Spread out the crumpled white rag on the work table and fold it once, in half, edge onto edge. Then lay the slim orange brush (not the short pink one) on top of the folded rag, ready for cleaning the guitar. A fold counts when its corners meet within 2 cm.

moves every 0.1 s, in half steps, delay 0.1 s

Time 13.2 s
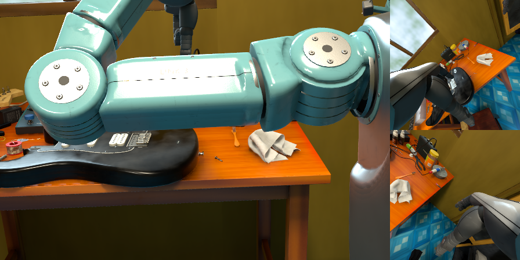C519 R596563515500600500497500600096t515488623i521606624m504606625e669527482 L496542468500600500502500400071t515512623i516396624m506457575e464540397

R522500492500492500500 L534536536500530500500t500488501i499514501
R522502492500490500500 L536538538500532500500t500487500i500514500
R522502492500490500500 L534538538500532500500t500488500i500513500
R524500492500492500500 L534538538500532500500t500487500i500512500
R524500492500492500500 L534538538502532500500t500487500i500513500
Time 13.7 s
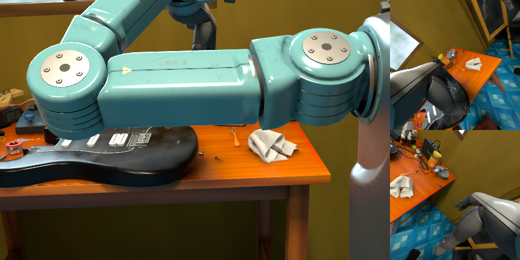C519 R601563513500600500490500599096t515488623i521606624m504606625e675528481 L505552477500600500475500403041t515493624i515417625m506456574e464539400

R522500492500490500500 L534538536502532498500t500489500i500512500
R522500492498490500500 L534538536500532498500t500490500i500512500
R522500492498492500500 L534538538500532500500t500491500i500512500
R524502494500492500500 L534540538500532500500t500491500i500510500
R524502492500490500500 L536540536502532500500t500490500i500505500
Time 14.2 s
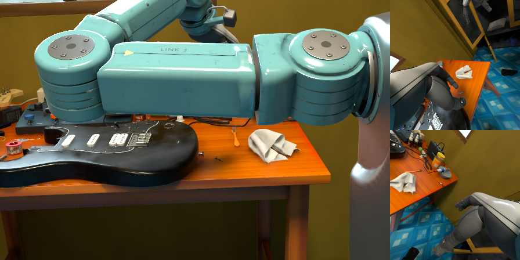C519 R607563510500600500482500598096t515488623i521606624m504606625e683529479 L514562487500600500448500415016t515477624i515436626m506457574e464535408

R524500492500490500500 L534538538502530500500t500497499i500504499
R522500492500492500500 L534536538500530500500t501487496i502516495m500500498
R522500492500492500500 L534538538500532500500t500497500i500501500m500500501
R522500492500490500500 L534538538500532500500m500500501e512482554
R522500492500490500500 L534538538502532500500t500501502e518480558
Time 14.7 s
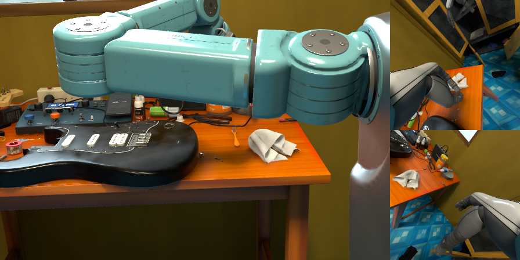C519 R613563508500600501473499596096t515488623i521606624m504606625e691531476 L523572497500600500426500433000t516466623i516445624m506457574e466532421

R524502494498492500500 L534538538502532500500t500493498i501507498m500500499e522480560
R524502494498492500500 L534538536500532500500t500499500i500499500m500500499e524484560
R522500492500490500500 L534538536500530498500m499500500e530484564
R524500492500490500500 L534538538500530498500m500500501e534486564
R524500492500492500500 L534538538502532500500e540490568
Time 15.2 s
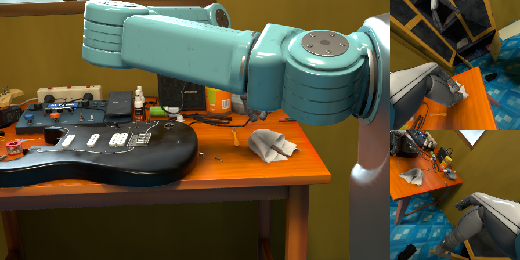C519 R620563506500600500465500594096t515488623i521606624m504606625e698532472 L532583507500600499410500457001t515465624i516442625m506456574e472527437

R522500492500492500500 L536538536502532500500e542498566
R522502492500492498500 L534538536500532500500e546500564
R524500492500490500500 L534538538500532500500e550510564
R524500492500490500500 L534536538502532500500e552520562
R518500494 L526528528502524500500
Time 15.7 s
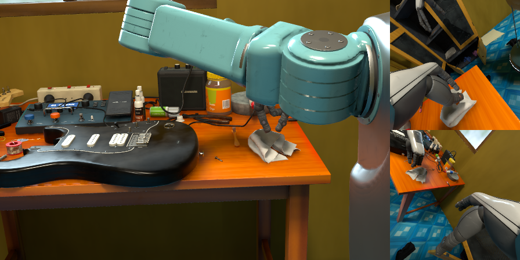C519 R626563504500600501457499590096t515488623i521606624m504606625e705533467 L542593517500600499401500486002t515466624i516441625m506456575e484526454

L512514512
hold
hold
hold
hold
hold
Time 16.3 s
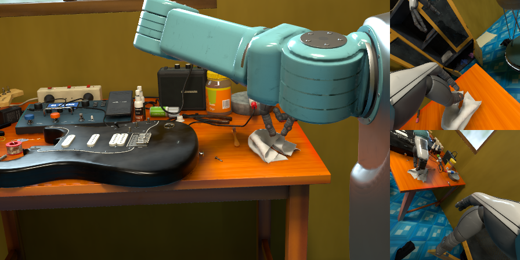C519 R627563504500600500456500590096t515488623i521606624m504606625e708534466 L544595519500600500400500493002t515466624i516441625m506456575e489529460

hold
R500500500500498500500 L498500500
hold
hold
L496494498500498500500
L472472476500484502500
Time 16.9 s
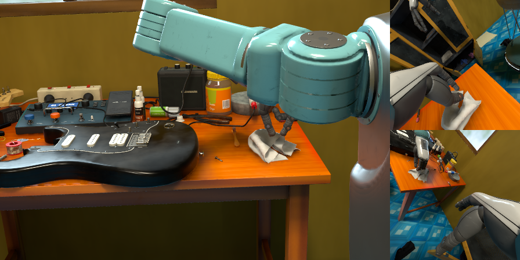C519 R627563503500600500455500589096t515488623i521606624m504606625e708534466 L544595519500600500400500493002t515466624i516441625m506456575e489529460

L448448452500468502500
L436436440500460500500
R500500500 L436436438500460500500
L436438438498460500500
L436438438498460500500
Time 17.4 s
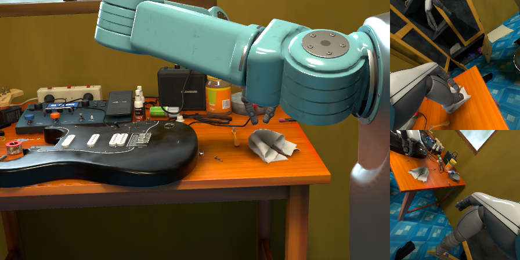C519 R628563504500600500455500589096t515488623i521606624m504606625e708534466 L531583508499600501406500467002t515466624i516441625m506456575e475522441

L436436440498460500500
L440440444498462500500
L460462464498476500500
hold
hold
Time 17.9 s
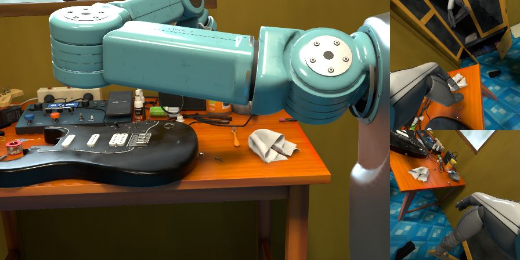C519 R627563503500600500455500589096t515488623i521606624m504606625e708534466 L517568494500600501421501439002t515466624i516441625m506456575e466528417

hold
hold
hold
L498500500500498500500
L492502500
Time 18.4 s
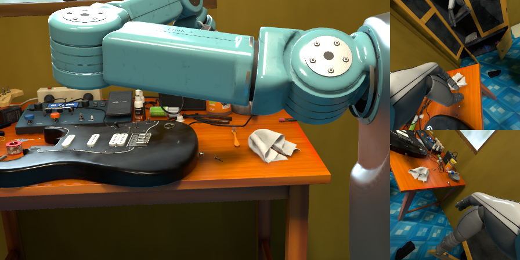C519 R627563504500600500455500589096t515488623i521606624m504606625e708534466 L516568494500600500421500438002t515466624i516441625m506456575e466528417

L486502500500496498500
L482504500500494498500
L478504500502494498500
L474506500502494496500
L470508500500492496500e496510484
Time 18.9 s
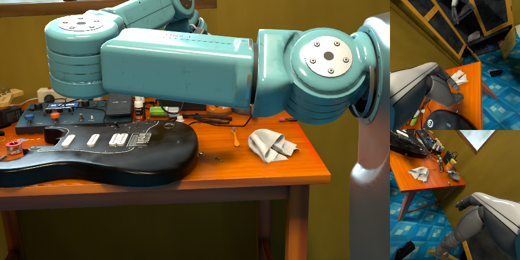C519 R627563504500600500455500589096t515488623i521606624m504606625e708534466 L512569494501600501424501435002t515466624i516441625m506456575e465530415

L468512498500492494500e498512484
L470514498500492494500
L470520498500492492500
L472522500500492490500e498530484
L476524500500492488500e498528488
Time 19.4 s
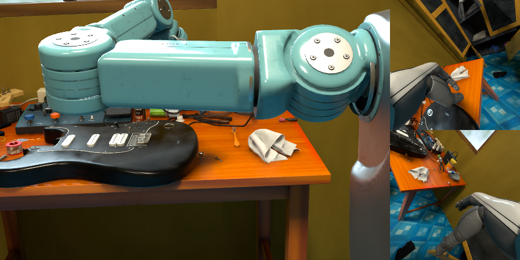C519 R627563504500600500455500589096t515488623i521606624m504606625e708533465 L504573493508600501429506430002t515466624i516441625m506456575e464535410

L484526504500494488500e500520490
Re500494498 L492528506500498488500e502510496
L500532508500500486500e502504502
L508534514502502486500e500490510
Re500500498 L518536518502506486500e510594524
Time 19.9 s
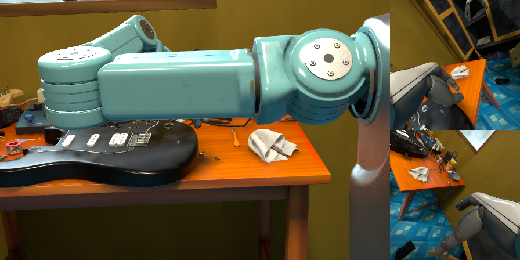C519 R627563503500600500455500589096t515488623i521606624m504606625e708533466 L502580495520598501433514427002t515466624i516441625m506456575e464539408

R500500500 L530534520500508486500e516618534
L558538534500516482500e522626556
L592546550500526482500e528612586
L616542560502534484500e532588604
L624534562504538488500e532558610
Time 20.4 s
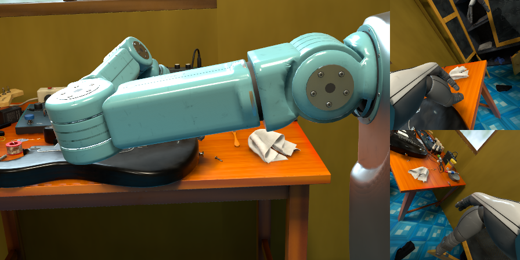C519 R627563503500600500455500589096t515488623i521606624m504606625e708533465 L505587497529596501433521429002t515466624i516441625m506456575e465551410

L614522556504536494500e532532604
L592512544504530500500e528512584
L572506532506524502500e524498566
L562504526506522504500e522490558
L558500526506522508500e522482558
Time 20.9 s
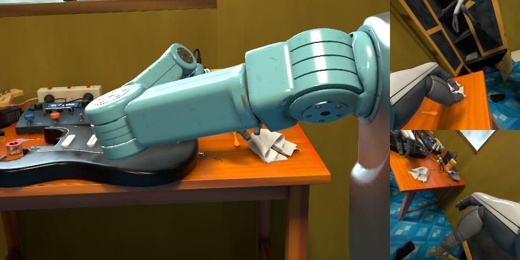C519 R627563503500600501455500589096t515488623i521606624m504606625e708533465 L530592509532595495417525451002t515466624i516441625m506456575e473559433

L552498524506522510500e522476556
L546496520506520512500e522472552
L538494518506518514500e522468548
L532494518506518516500e522466544
L526494518506516516500e522464540
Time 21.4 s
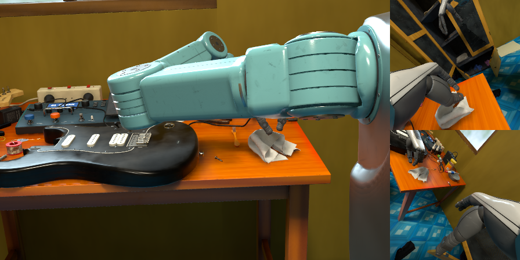C519 R627563504500600500455500589096t515488623i521606624m504606625e708533465 L542591514520598495407517469002t515466624i516441625m506456575e479553447

L520492516506514516500e518464530
L512490514506510514500e516466526
L508492512504510514500e514470520
L506494510504508512500e514472520
L504494508504506510500e510476514
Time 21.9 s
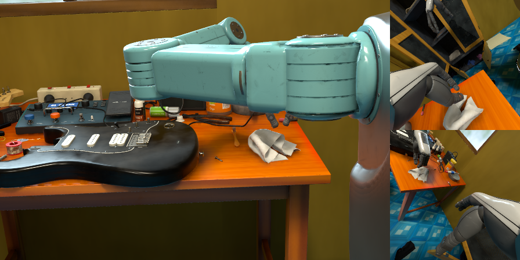C519 R627563504500600500455500589096t515488623i521606624m504606625e708533465 L545589518506600498402505480002t515466624i516441625m506456575e484544455

L502494508504504508500e508480510
L500496506502502506500e506486508
L500498502500502504500
L500498500
hold
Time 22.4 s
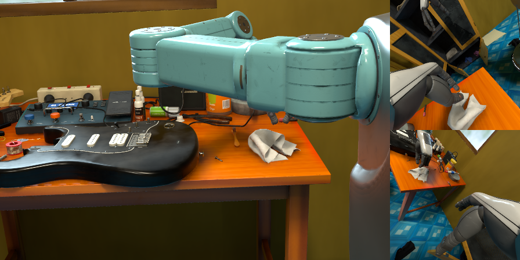C519 R627563504500600500455500589096t515488623i521606624m504606625e708533466 L546588520500600500401500484002t515466624i516441625m506456575e486540458

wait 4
L502502500
hold
hold
hold
L500524500
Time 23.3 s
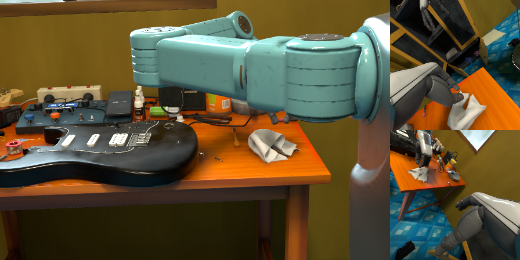C519 R627563504500600500455500589096t515488623i521606624m504606625e708533466 L546588520500600500401500484002t515466624i516441625m506456575e486540458

L500550500
L498562500502500498500
L498562500
L500562500
L500558502e506520502
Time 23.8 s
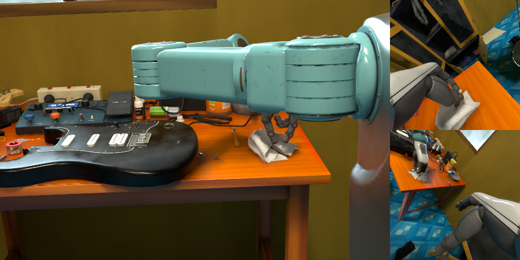C519 R627563503500600500455500589096t515488623i521606624m504606625e708533466 L546602520501600500401501484002t515466624i516441625m506456575e486545457

L500544500e506512502
L500526500
L500514500
hold
hold
hold
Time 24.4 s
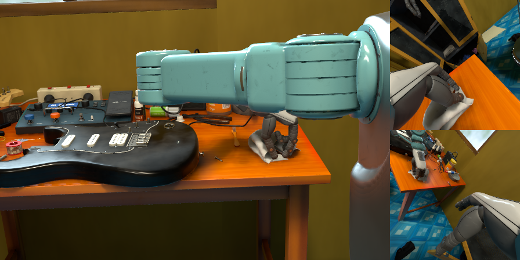C519 R627563503500600500455500589096t515488623i521606624m504606625e708533465 L546609520501600501401501483002t516466624i516441625m506456575e487549458

hold
Lt499501500
L500504498
Lt499501501
L500502500
hold
hold
L498504500
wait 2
L504506492500476500500
L510506486500454500500t499502500
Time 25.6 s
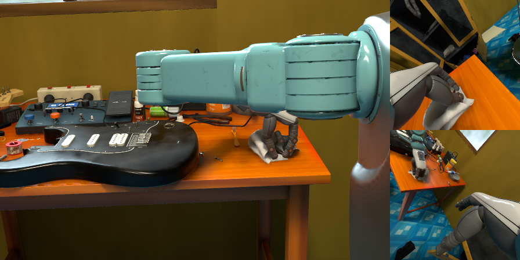C519 R627563503500600500455500589096t515488623i521606624m504606625e708533465 L546609520501600501402501482003t515466625i516441625m506456575e487549458

L512506480500444500500
L514506478498444500500
L514506478498444498500t503501500
L514506478500444498500
L512506478500444498500
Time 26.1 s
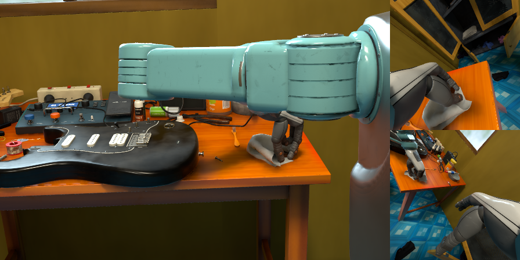C519 R627563503500600500455500589096t515488623i521606624m504606625e708533465 L549609515500600501422500437002t513466624i516441625m506456575e481545452

L510504480500442498500t503502500e494500494
L504504482500442500500
L500504484500442500500t503503501
L496504486500442500500t501499500i500503499m500500499
L496504486500442500500t501492498i501509497m500500497
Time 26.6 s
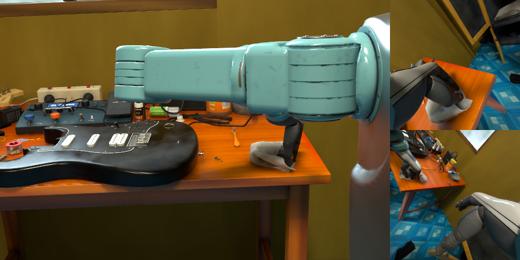C519 R627563503500600500455500589096t515488623i521606624m504606625e708533466 L550609511500600501463501407002t515465623i516441625m506456575e480545450

L496502486500442500500t501487496i502514495
L494502486502442500500t501489496m500500497
L494500488502444500500t501493498i501506498m500500497e524510524
L494500486500444500500t501497499i501503499m500500497
L494500486500444500500t501499500i500502500m500500497
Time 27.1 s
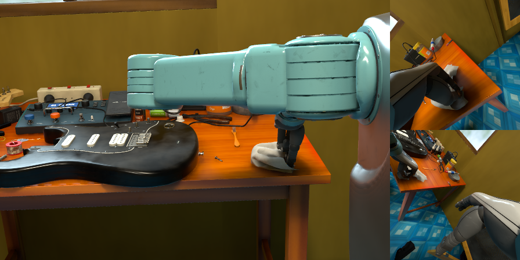C519 R627563504500600500455500589096t515488623i521606624m504606625e708533466 L549610507500600501514501401000t515458622i517448623m506456570e484550454

L492502486500444502500t501500500i500500501m500500497
L490500486500444502500t500502501i499499501m500500497
L488502486500444500500i500499500e530512524
L488502488500444500500t500502501i500498500m500500499e530510522
L490502488498444502500t500502501m500500502e532504524
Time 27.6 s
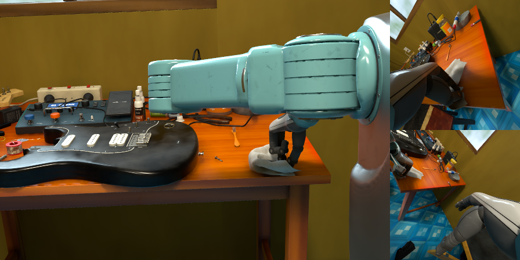C519 R627563503500600500455500589096t515488623i521606624m504606625e708533466 L546610504500600501561501421000t515460623i517447624m506456566e492554461

L496502490498444502500m500500503e536492530
L500502492500444500500t500503501i500498501m500500504e538482532
L504502494500444500500e540480530
L508502496500446500500i499499501m500500502e542482528
L518502496500446500500m500500502e550478532
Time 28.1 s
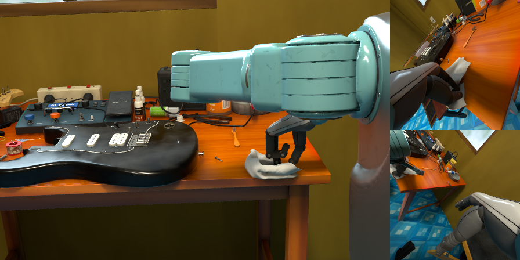C519 R627563503500600500455500589096t515488623i521606624m504606625e708533465 L546610501500600500592500461000t515461623i517444625m506456570e501551468

L532502498500444500500e560476534
L548502498500444500500e572480534
L556502498500448500500m500500501e574486530
L540502500498464500500e552494518
L520502502500482498500e524498508
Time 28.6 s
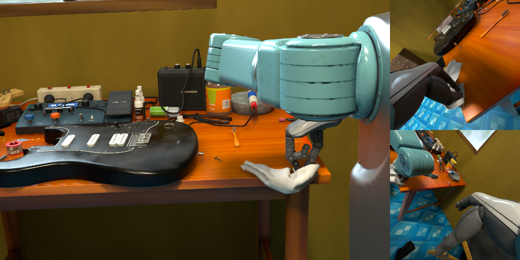C519 R627563503500600500455500589096t515488623i521606624m504606625e708533465 L556610500499600500600501508000t515461623i516444625m506456572e517546476

L506502500500494498500
L502502500500500500500
L496502502500508500500
L490502504500518500500e490482498
L480502508500534500500e480460496
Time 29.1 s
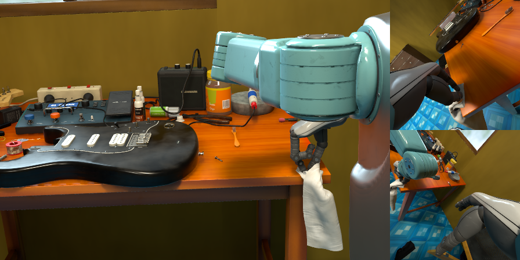C519 R627563503500600500455500589096t515488623i521606624m504606625e708533465 L557610501499600499600501510000t515462623i516444625m506456573e520546477

L470502510500548500500e472448494
L464502510500554500500e460456488
L464504512500554500500e452472482
L470502520500550500500e458482482
L476504532500542500500e468486486
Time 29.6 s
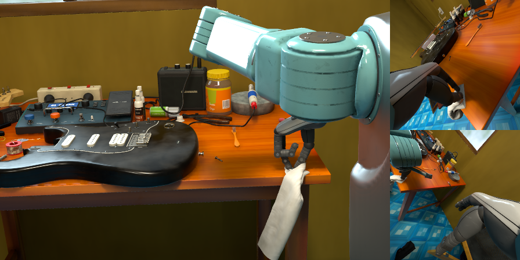C519 R627563503500600500455500589096t515488623i521606624m504606625e708533465 L549609504499600500594501467000t515463624i516444625m506456573e512535474

L484504550500528500500
L490504564500516500500
L494502574500510500500
L498502576500508500500
L498504576500506500500
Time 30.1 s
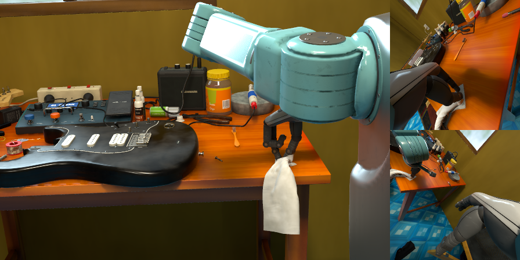C519 R627563503500600500455500589096t515488623i521606624m504606625e708533466 L546609518499600499586500449000t515463624i516444625m506456573e509534473

L498504574502506500500
L496504576502508500500
L496504576502508500500
L496504574500508500500
L498502574500508500500
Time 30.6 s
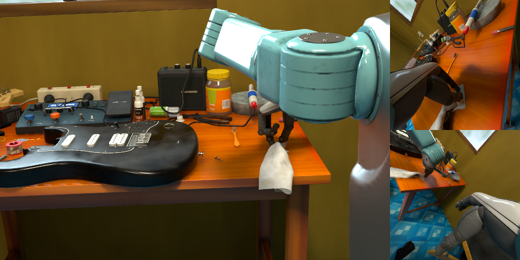C519 R627563503500600501455500589096t515488623i521606624m504606625e708533466 L546610538499600499583500444000t515463624i516444625m506456573e516537476

L498504576502508500500
L498504570502508500500
L498502544
hold
hold
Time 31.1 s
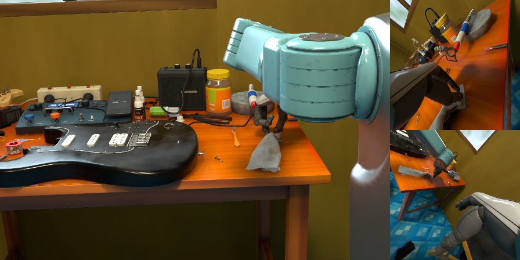C519 R627563504500600500455500589096t515488623i521606624m504606625e708533466 L545610553499600499579500439000t515463624i516444625m506456573e527541479

hold
L500486500e498484500
L500466500t500501501i500499500
L500452500502502500500t500509502i499491501m500500501
L498452494500506500500t500523502i499477502
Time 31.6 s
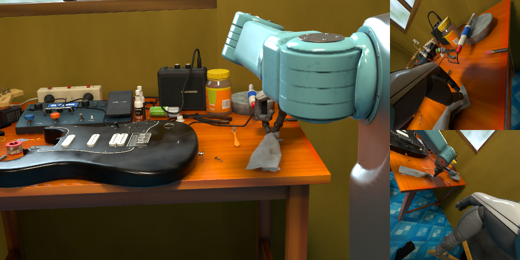C519 R627563504500600500455500589096t515488623i521606624m504606625e708533466 L545605553499600500579501439000t515464624i516443625m506456573e526539479

L494464486500520500500t500531500i499471500m500500501
L490476478500532500500t500525499i500475499
L486490468500538500500
L484498460500540498500
L484500460500540498500e428486466
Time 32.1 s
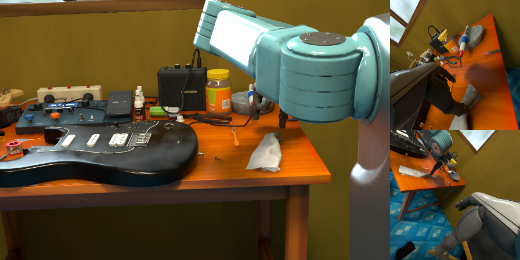C519 R627563504500600500455500589096t515488623i521606624m504606625e708533466 L543598548499600501562501422048t515496625i515410626m506456574e513532475

L484502464498538500500e440486466
L486504466498538500500e446488466
L486504466500538500500
L484504464500538500500
L484502466500540500500
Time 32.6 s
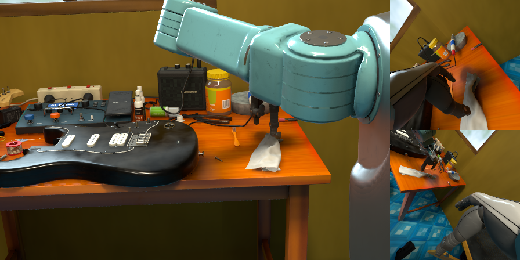C519 R627563504500600500455500589096t515488623i521606624m504606625e708533465 L539599538499600501531501405049t515497625i515410626m506456574e497529466

L486502466500540498500
L486502466500538498500
L486502466498538500500
L484502466498538500500
L484504466500538500500
